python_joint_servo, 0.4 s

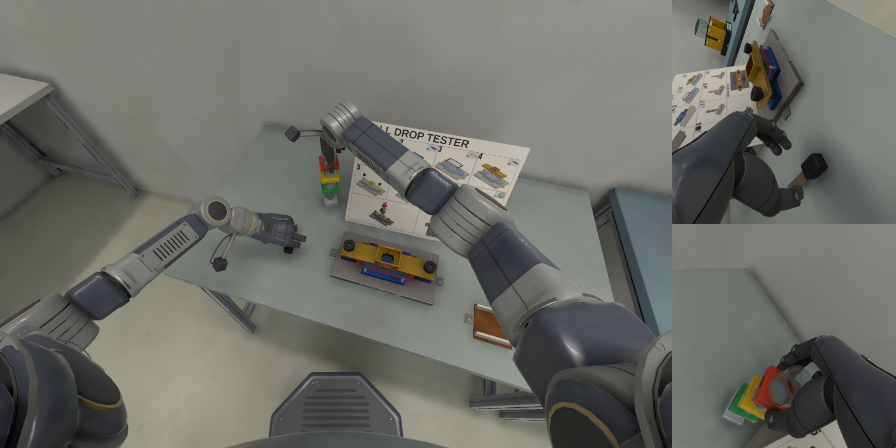R joints -4 66 -58 40 31 -58 35, 692 19 176, 0 0 -100, 99 15 0, 43, tips 14 17 125, 24 74 126, 6 75 126, -10 40 66, -21 39 59. L joints 55 50 -96 75 92 -49 -103, 506 138 61, 43 -9 -90, 20 98 0, 46, tips 15 -16 124, 23 -77 126, 6 -77 125, -10 -40 66, -21 -39 59. Torso joints 686. Base. Head 0 56. Camera 106 1 735, 56 0 -83, 0 -100 0
right.servo_j([-0.071, 1.147, -1.017, 0.705, 0.533, -1.012, 0.610])
right.gripper.move(0.043)
right.move_thumb(0.014, 0.017, 0.125)
right.move_index(0.024, 0.074, 0.126)
right.move_middle(0.006, 0.075, 0.126)
right.move_ring(-0.010, 0.040, 0.066)
right.move_little(-0.021, 0.039, 0.059)
left.servo_j([0.966, 0.871, -1.673, 1.315, 1.601, -0.858, -1.802])
left.gripper.move(0.046)
left.move_thumb(0.015, -0.016, 0.124)
left.move_index(0.023, -0.077, 0.126)
left.move_middle(0.006, -0.077, 0.125)
left.move_ring(-0.010, -0.040, 0.066)
left.move_little(-0.021, -0.039, 0.059)
torso.move(0.686)
base.move(0.000, 0.000, 0.000)
head.move(-0.001, 0.978)

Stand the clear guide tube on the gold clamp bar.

right.servo_j([-0.071, 1.148, -1.017, 0.704, 0.534, -1.014, 0.609])
right.gripper.move(0.026)
right.move_thumb(0.018, 0.045, 0.118)
right.move_index(0.023, 0.061, 0.123)
right.move_middle(0.006, 0.061, 0.122)
right.move_ring(-0.010, 0.040, 0.062)
right.move_little(-0.020, 0.039, 0.056)
left.move_middle(0.006, -0.078, 0.125)
left.move_ring(-0.010, -0.040, 0.065)
